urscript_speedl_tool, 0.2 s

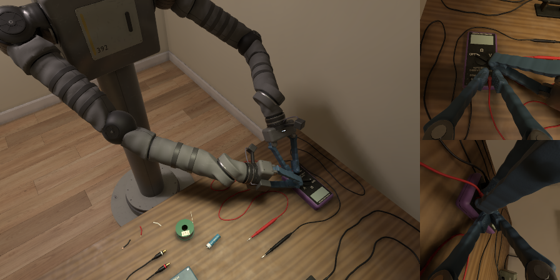R 271 752 481, 93 37 7, 37 -93 2, 0. L 262 745 521, 33 73 -59, -88 1 -48, 7. Camera 798, -1 75 66, 100 1 0

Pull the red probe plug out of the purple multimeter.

speedl(in_tool([0.002, -0.012, 0.008, 0.00, 0.00, 0.00]), a=5) # right
rq_move(255) # right
speedl(in_tool([0.000, 0.001, 0.000, 0.00, 0.00, 0.00]), a=5) # left
rq_move(255) # left
